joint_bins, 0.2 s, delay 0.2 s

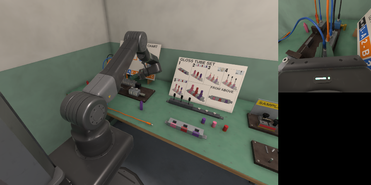R joints -3 75 41 62 96 -121, 665 201 92, -34 86 -37, 93 37 0, 10. Torso joints 490. Base. Camera -140 -344 562, 72 43 -54, 50 -87 -2

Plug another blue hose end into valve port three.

128 128 128 128 128 128 0 128 128 128 128
